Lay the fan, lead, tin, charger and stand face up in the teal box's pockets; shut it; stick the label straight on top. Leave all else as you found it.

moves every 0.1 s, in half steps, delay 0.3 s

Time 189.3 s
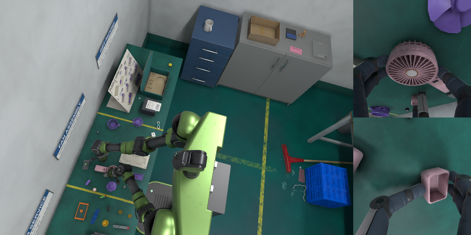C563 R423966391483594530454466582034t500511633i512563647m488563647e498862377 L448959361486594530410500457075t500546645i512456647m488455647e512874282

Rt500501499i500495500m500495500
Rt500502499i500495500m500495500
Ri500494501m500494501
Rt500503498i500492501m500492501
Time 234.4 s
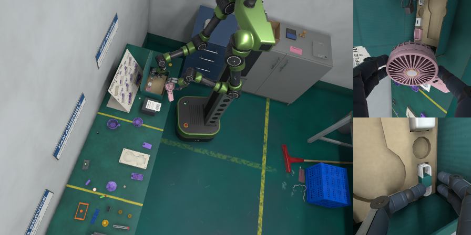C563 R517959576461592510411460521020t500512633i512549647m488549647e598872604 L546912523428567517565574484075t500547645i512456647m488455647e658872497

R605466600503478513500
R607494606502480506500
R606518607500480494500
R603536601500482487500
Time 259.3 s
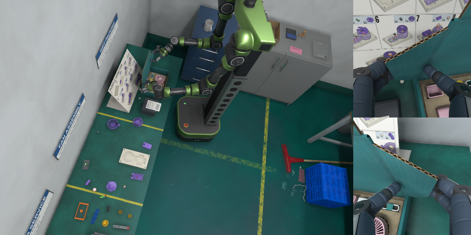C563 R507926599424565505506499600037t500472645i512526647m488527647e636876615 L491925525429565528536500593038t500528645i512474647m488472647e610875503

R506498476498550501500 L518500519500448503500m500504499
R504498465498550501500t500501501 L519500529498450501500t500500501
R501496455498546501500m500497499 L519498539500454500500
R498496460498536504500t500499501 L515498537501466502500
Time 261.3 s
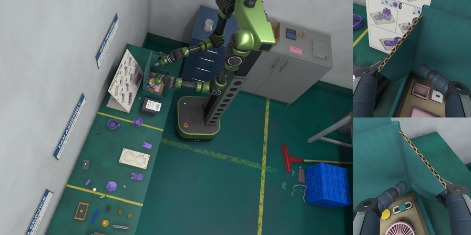C563 R512926588431564534544500590024t500485646i512521647m488531647e637876620 L500925532423564498498500600025t500517645i512480648m488470648e628877505

R511498501500466500500t500502499 L512498495500534500500t500495500i500503499m500501499
R511498504500468500500t500503499i500494499m500495499 L508498494500532500500t500495500i500503499
R508496504498472501500t500506496i500490497m500492498 L505498493500528500500t500495500m500501500
R504496502498476501500t500510495i500487496m500489498 L503498497500524500500t500498498i500506498m500503499
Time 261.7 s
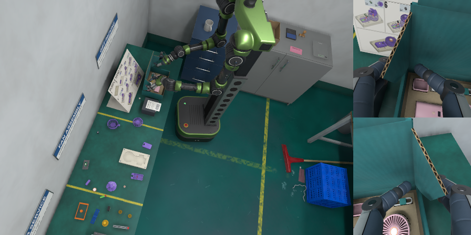C563 R514926587427564522528499596019t500491645i512524647m488531647e640875620 L502925532424564512515500599022t500512645i512476648m488470647e627877505

R505500496498480504500 L506502500500520503500t500496497i500510497m500507499
R516510491500484516500t500505498i500489497m500493499 L519512497504516515500t500492495i500514496m500511498
R532522489500484528500t500503499i500489497m500494499 L532524494511514525500t500492496i500514496m500510498
R543532490501486538500i500489497 L543534490515514534500t500494497i500513496m500508498
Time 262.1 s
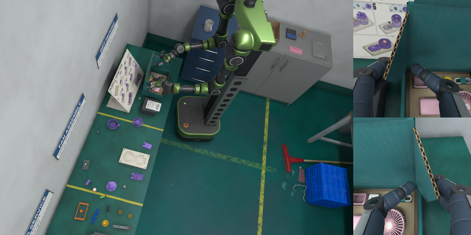C563 R515926588424564509511500599006t500499641i512521646m488525646e643875619 L503925532427564524532500595016t500506644i512475648m488470646e623877504

R548538491502488543500t500502500i500488497 L546538490517514538500i500512497m500505499
R545540494502488546500 L545540491518512543500t500498500
R540544495502490546500t500503499 L540544492519512541500i500511497
R534546497502490546500t500504498i500487496m500497499 L535546492520510543500t500497499i500512497
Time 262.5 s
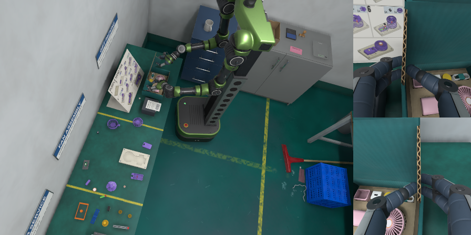C563 R518928586417555503504501600001t500502640i512520646m488520645e647874619 L506928531423555532538500592002t500498640i512480646m488480645e626877504

R531546500500492544500 L529546491521510540500t500496499m500503500
R525544502499492543500 L523544494518508537500t500496498
R518536503498494535500i500488497 L516536494516506531500m500503499
R511524504499498524500i500489497 L510524497m500504499
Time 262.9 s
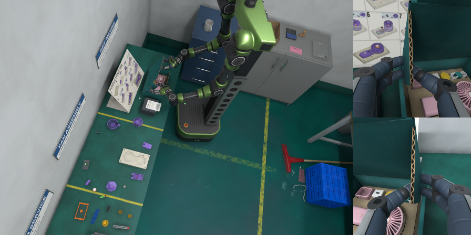C563 R524934585405531497497500600000t500502641i512520646m488520645e649873620 L513934529415530542545500590001t500498641i512481646m488480645e626877504

Rt500506497 Lt500494497
Ri500491498m500499500
Rt500508496
hold
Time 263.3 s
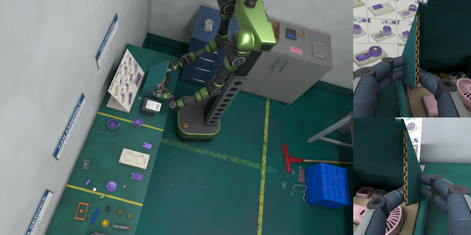C563 R527939585401513494494499600000t500500642i512517646m488519645e645875619 L515939528412513547547500588000t500499642i512482646m488481645e620876502

Rm500497500
R500500500500500500500m500497499
Ri500492498
Rm500499500
Rt500509496m500498500
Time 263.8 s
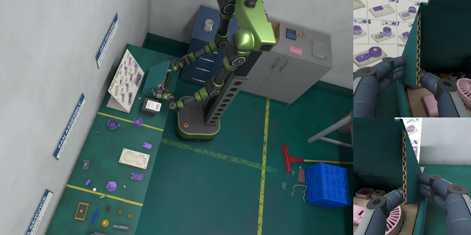C563 R527939585401512494494499600000t500500642i512517646m488518645e644875619 L515939528412512547547500588000t500499642i512482646m488482645e619876502

Ri500491497
Lt500492496
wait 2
Ri500492497 Lt500491495m500504499
Rt500503498i500497499m500499500 Lt500485491i500516495m500509497
Rt500499500i500501500m500501500 Lt500483489i500517494m500511496
Rt500498500i500502500m500502500 Li500518494
Rt500497500i500503500m500504500
Rt500496500i500504500m500505500
R500498500t500480502i500510500m500511501
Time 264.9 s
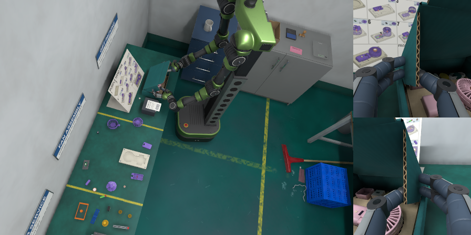C563 R527939585401512495494499600002t500499643i512518647m488519645e644875619 L515939528412512547547500588000t500498642i512482646m488482645e619876502

Rt500472502i500516500m500518501
Ri500511500m500514501
Rt500487501i500504500m500506501
R503500500i500499500m500499500
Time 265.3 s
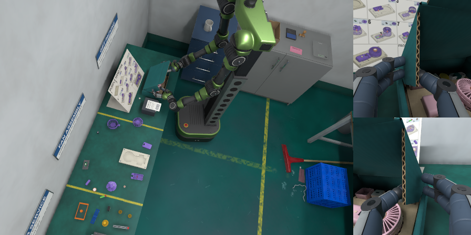C563 R527939585401512494494499600022t500487644i512526647m488527646e644875619 L515939528412512547547500588000t500498642i512483646m488482645e620876502

R525502495m500495500
R555506491502498499500t500499500m500495500
R585504486507492496500t500499500
R602498485516484491500
